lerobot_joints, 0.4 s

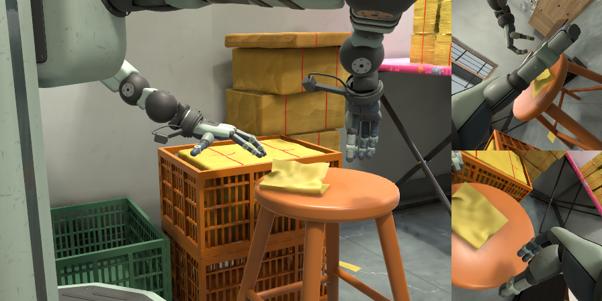R joints 105 109 65 120 51 16 -79, 344 -454 535, -9 4 -100, 99 -10 -9, 44, tips 13 -11 103, 17 46 105, 3 45 105, -11 46 102. L joints 82 1 51 88 -11 9 -96, 392 -202 483, 10 -39 -91, -9 91 -40, 81, tips 103 -4 29, 19 -101 99, 3 -105 102, -12 -101 98. Torso joints 409. Camera -587 -531 748, 92 33 -22, 33 -94 -2
{"right_j1.pos": 104.6, "right_j2.pos": 108.8, "right_j3.pos": 65.4, "right_j4.pos": 120.0, "right_j5.pos": 51.0, "right_j6.pos": 15.8, "right_j7.pos": -79.0, "right_grip.pos": 54, "right_thumb_x.pos": 12.6, "right_thumb_y.pos": -10.7, "right_thumb_z.pos": 103.1, "right_index_x.pos": 17.3, "right_index_y.pos": 45.5, "right_index_z.pos": 105.4, "right_middle_x.pos": 3.2, "right_middle_y.pos": 45.5, "right_middle_z.pos": 105.0, "right_ring_x.pos": -10.8, "right_ring_y.pos": 45.8, "right_ring_z.pos": 101.9, "left_j1.pos": 82.3, "left_j2.pos": 0.5, "left_j3.pos": 51.0, "left_j4.pos": 88.2, "left_j5.pos": -10.8, "left_j6.pos": 9.3, "left_j7.pos": -96.2, "left_grip.pos": 100, "left_thumb_x.pos": 103.1, "left_thumb_y.pos": -4.0, "left_thumb_z.pos": 28.5, "left_index_x.pos": 19.3, "left_index_y.pos": -100.9, "left_index_z.pos": 98.7, "left_middle_x.pos": 3.1, "left_middle_y.pos": -105.3, "left_middle_z.pos": 101.7, "left_ring_x.pos": -11.5, "left_ring_y.pos": -101.0, "left_ring_z.pos": 98.2, "t1.pos": 409.2}

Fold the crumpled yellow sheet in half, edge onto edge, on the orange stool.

{"right_j1.pos": 104.9, "right_j2.pos": 97.7, "right_j3.pos": 65.1, "right_j4.pos": 116.9, "right_j5.pos": 56.6, "right_j6.pos": 13.4, "right_j7.pos": -70.1, "right_grip.pos": 55, "right_thumb_x.pos": 12.3, "right_thumb_y.pos": -11.0, "right_thumb_z.pos": 103.2, "right_index_x.pos": 17.3, "right_index_y.pos": 45.7, "right_index_z.pos": 105.5, "right_middle_x.pos": 3.3, "right_middle_y.pos": 45.9, "right_middle_z.pos": 105.1, "right_ring_x.pos": -10.9, "right_ring_y.pos": 46.6, "right_ring_z.pos": 101.8, "left_j1.pos": 82.2, "left_j2.pos": 0.5, "left_j3.pos": 51.0, "left_j4.pos": 88.1, "left_j5.pos": -10.8, "left_j6.pos": 9.2, "left_j7.pos": -96.2, "left_grip.pos": 100, "left_thumb_x.pos": 103.5, "left_thumb_y.pos": -3.8, "left_thumb_z.pos": 28.6, "left_index_x.pos": 19.1, "left_index_y.pos": -100.2, "left_index_z.pos": 98.7, "left_middle_x.pos": 3.7, "left_middle_y.pos": -105.2, "left_middle_z.pos": 102.2, "left_ring_x.pos": -11.6, "left_ring_y.pos": -100.1, "left_ring_z.pos": 98.1, "t1.pos": 409.2}
